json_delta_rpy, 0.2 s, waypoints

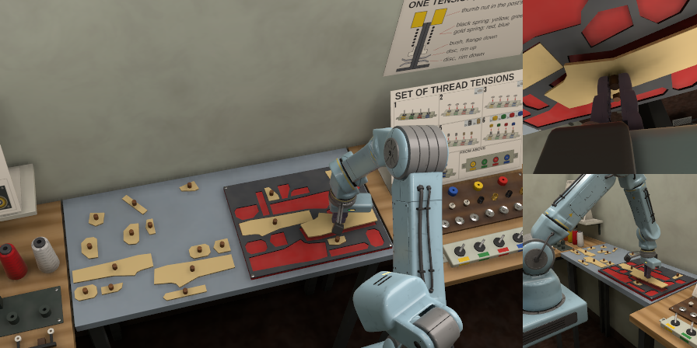R 530 -58 47, 0 -1 -100, -27 -96 1, 10. Base. Camera -252 468 1343, 59 -23 -78, -30 -95 5

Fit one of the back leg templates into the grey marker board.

{"arm": {"position": {"x": 0.7, "y": 0.8, "z": -6.0}, "grip": 0.01}}
